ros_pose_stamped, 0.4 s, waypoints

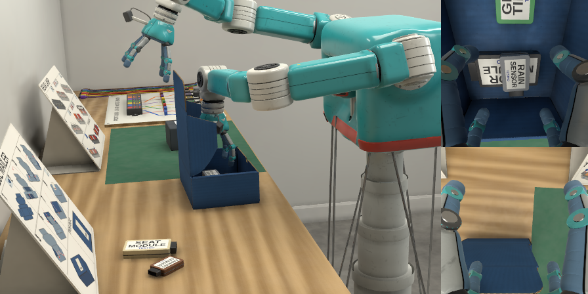R 627 -28 1124, 42 3 -91, -59 -75 -30, 126, tips 0 -73 123, 73 0 123, 0 73 123, -72 0 123. L 468 -13 875, 5 0 -100, 66 75 3, 100, tips 0 57 124, 57 0 123, 0 -56 123, -57 0 124. Base. Camera 629 1724 1372, -10 -96 -26, -99 12 -4
right_pose: {position: {x: 0.6270, y: -0.0282, z: 1.1241}, orientation: {x: -0.914, y: 0.344, z: -0.195, w: 0.091}}
right_gripper: {position: 0.1261}
right_thumb: {thumb_x: 0.0000, thumb_y: -0.0726, thumb_z: 0.1231}
right_index: {index_x: 0.0727, index_y: 0.0000, index_z: 0.1234}
right_middle: {middle_x: 0.0000, middle_y: 0.0727, middle_z: 0.1234}
right_ring: {ring_x: -0.0722, ring_y: 0.0000, ring_z: 0.1233}
left_pose: {position: {x: 0.4683, y: -0.0131, z: 0.8752}, orientation: {x: 0.351, y: 0.936, z: 0.009, w: 0.025}}
left_gripper: {position: 0.1000}
left_thumb: {thumb_x: 0.0000, thumb_y: 0.0572, thumb_z: 0.1235}
left_index: {index_x: 0.0572, index_y: 0.0000, index_z: 0.1232}
left_middle: {middle_x: 0.0000, middle_y: -0.0563, middle_z: 0.1234}
left_ring: {ring_x: -0.0567, ring_y: 0.0000, ring_z: 0.1237}
base: {forward: 0.0000, left: 0.0000, turn_left: 0.000}

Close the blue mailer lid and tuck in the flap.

right_pose: {position: {x: 0.6269, y: -0.0281, z: 1.1241}, orientation: {x: -0.914, y: 0.344, z: -0.195, w: 0.091}}
right_thumb: {thumb_x: 0.0000, thumb_y: -0.0722, thumb_z: 0.1232}
right_index: {index_x: 0.0729, index_y: 0.0000, index_z: 0.1235}
right_middle: {middle_x: 0.0000, middle_y: 0.0726, middle_z: 0.1235}
right_ring: {ring_x: -0.0726, ring_y: 0.0000, ring_z: 0.1232}
left_pose: {position: {x: 0.4166, y: 0.0337, z: 0.9298}, orientation: {x: 0.351, y: 0.936, z: 0.010, w: 0.024}}
left_gripper: {position: 0.1110}
left_thumb: {thumb_x: 0.0000, thumb_y: 0.0622, thumb_z: 0.1232}
left_index: {index_x: 0.0620, index_y: 0.0000, index_z: 0.1229}
left_middle: {middle_x: 0.0000, middle_y: -0.0629, middle_z: 0.1229}
left_ring: {ring_x: -0.0615, ring_y: 0.0000, ring_z: 0.1233}
base: {forward: -0.0001, left: 0.0000, turn_left: 0.000}
